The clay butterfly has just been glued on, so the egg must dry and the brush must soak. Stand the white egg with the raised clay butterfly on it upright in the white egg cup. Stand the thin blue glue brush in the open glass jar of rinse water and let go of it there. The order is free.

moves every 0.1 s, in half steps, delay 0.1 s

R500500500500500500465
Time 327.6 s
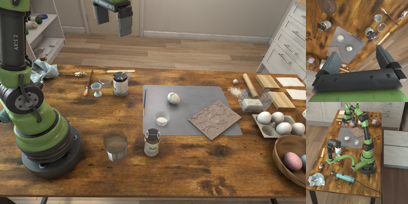C545 R475556383500600500429500571094

R507508502499492498500
R518520504500478496500
R537542508498458490500
R555564511499442485500
R571584514500434483500
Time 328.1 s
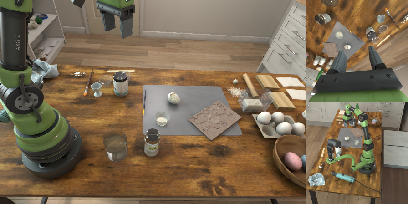C545 R481563384505600500416504554059

R581596517501432485500
R586602519501434485500
R588604518501438485500
R588604518501442485500
R588604518501444485500
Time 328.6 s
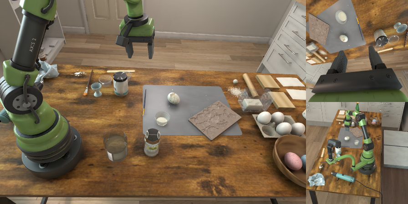C545 R499585388515599505401514509059

R586604519501444485500
R586604519501444485500
R584606520500442483500
R584606520500440483500
R582606520500440483500
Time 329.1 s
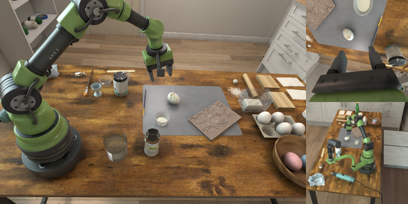C545 R517608392521597512409524467059

R579606522501442485500
R565594519500454487500
R548576514499472492500
R529548508500488496500
R514524503
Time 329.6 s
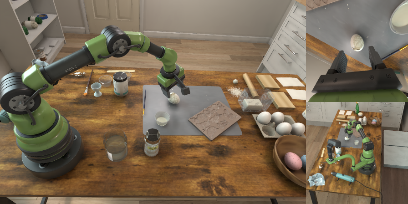C545 R530627395524595519425530441059

R505508502
hold
hold
R501502502
R503518503500496500500
R507536506500492500500
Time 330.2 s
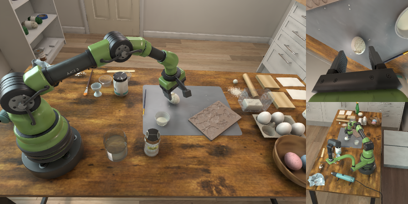C545 R531628395524595519425531441059

R512554508500492500500
R513562512500494500500
R512556510500496500500
R507542508
R504524505
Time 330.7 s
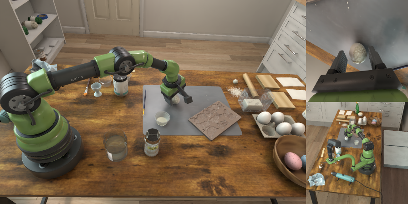C545 R533639397523595520428531437059

hold
hold
hold
hold
R502500499500500500483
hold
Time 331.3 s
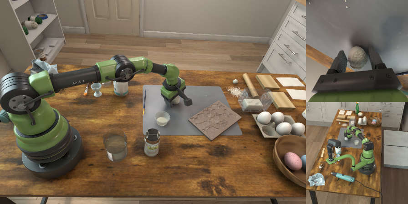C545 R534641398523595520428531437059

hold
R500500500
hold
R500500500500500500495
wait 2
R483484496501506508500
R462470491501514521500
R431466481499528539500
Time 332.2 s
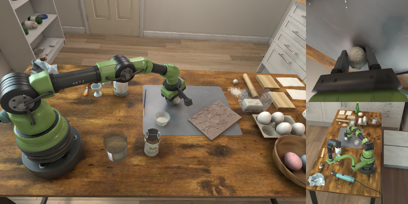C545 R532640397521596520427529439045

R403476474497538555500
R383484471494546564500
R372488471493550567500
R369488474491550567500
R368488477489550568500
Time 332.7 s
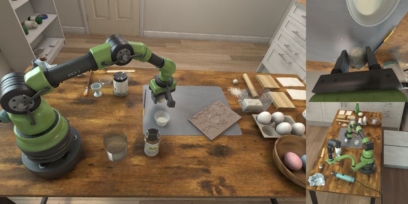C545 R507635392483597517406489468045

R371484480485550568500
R374480483482552566500
R377474486480552565500
R383470490477550564500
R389468494475550565500
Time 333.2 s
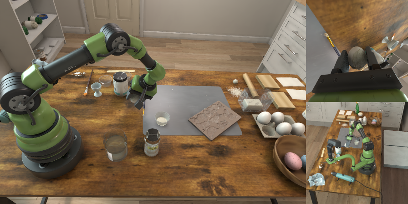C545 R483631388449584519415447504045

R395464499473548564500
R403462502471548564500
R408460505470546562500
R418460509468546563500
R426460513466546564500
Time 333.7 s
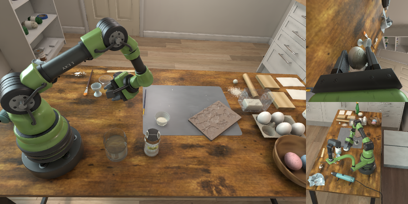C545 R461624389424558528456421543045

R433460516464546565500
R441462520464544563500
R451464523464542563500
R459468526463540561500
R468474529461540562500
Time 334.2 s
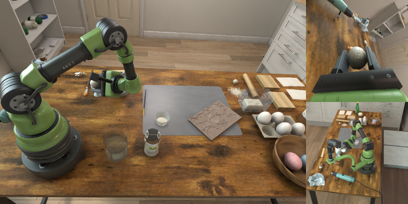C545 R447615393415526546518432571045

R476480532461540562500
R484488536462540563500
R491498540464538563500
R499512543463538561500
R504526545464536558500
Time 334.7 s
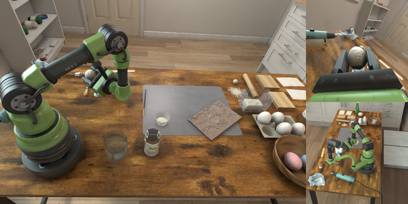C545 R443612401424505564560468574045

R506538540473530547500
R503542531482520532500
R503530518491512516500
hold
R501504502
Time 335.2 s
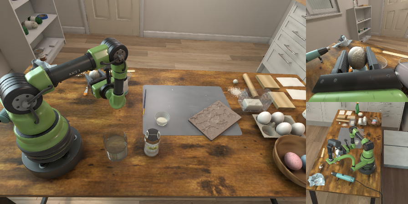C545 R444619408436496577577499564045

hold
hold
R500512500
R501524497
R501530497
R499526498498500501500
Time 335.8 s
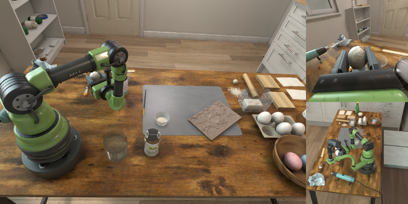C545 R444622408436496577577499564045

R500520500
R500512500
R500506500
R500502500
hold
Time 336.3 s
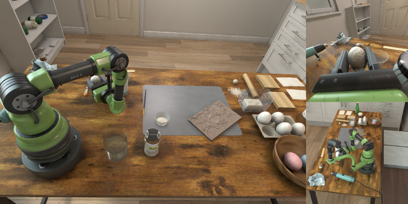C545 R444625407436497577577500564045

hold
R500500500500500500514
hold
hold
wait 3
R510486486
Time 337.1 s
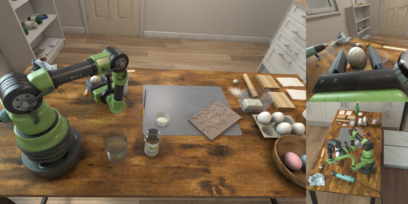C545 R444625407436497577577500564059

R520466469
R533438451495502498500
R541418444486504497500
R547412444469512490500
R549416450449518485500
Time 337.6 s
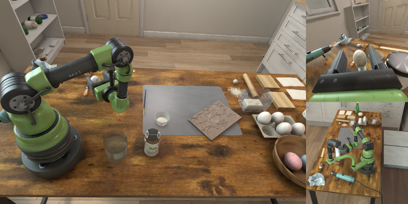C545 R451613398438505579579503562059

R553430459437524481500
R556444468433528480500
R561464481433528480500
R563480491435526480500
R565498503437524481500
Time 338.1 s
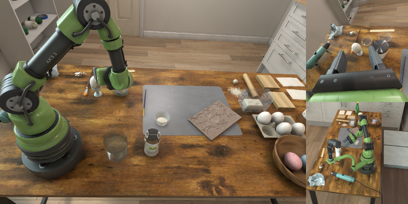C545 R463601392457551574590516541059

R567510509440524482500
R568524517444524482500
R568532522446524482500
R565542527449522483500
R562548530451522484500
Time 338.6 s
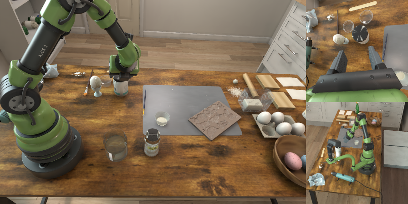C545 R478606395477583550597516518059

R559554531454520485500
R557558532456518484500
R556564535454518485500
R556572537451520484500
R556578537454520485500
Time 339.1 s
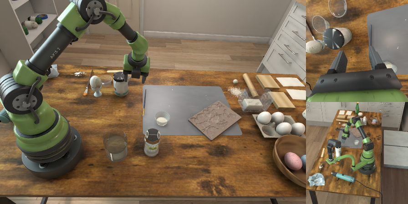C545 R491619402492598520600508499059

R554580535458518486500
R543574531471512490500
R530564523
R516544513
R506524504497502499500
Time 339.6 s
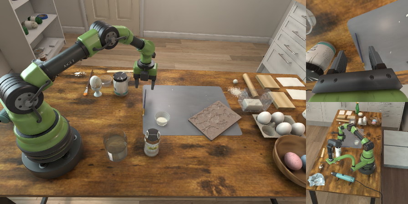C545 R500634409500600501599500490059

hold
hold
hold
R500518500500494500471
R502534499501490502500
R502546499501490502500
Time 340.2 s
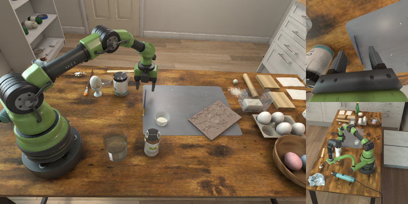C545 R500636409500600500600500491040

R502542499500494500500
R500534500
R500524500
hold
hold
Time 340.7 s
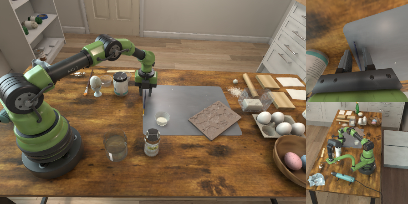C545 R500644409500600500600500495030

hold
R500500500500500500470
hold
hold
hold
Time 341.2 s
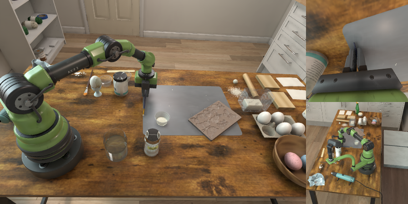C545 R500644409500600500600500495004

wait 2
R495478493498492501500
R492458484494482500500
R490444472485462501500
R488444462479446501500
R486450456475432501500
